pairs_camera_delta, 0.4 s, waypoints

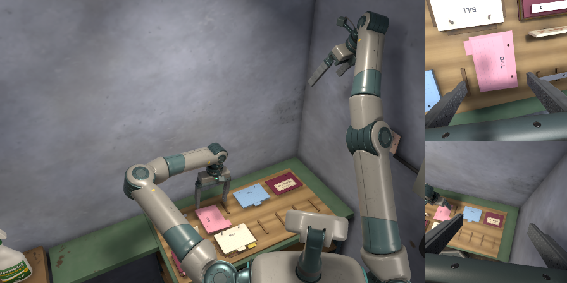R 404 -229 1309, -26 43 86, 85 -32 42, 128. L -7 261 1600, -8 82 56, -90 18 -39, 119. Base. Camera 1289, -5 -79 -61

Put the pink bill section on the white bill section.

R: position x=+0 y=+0 z=+0 | L: position x=-7 y=+59 z=+41 rotation rx=-0.6 ry=-0.5 rz=-0.1 | base forward=+0 left=+0 turn_left=+0.0
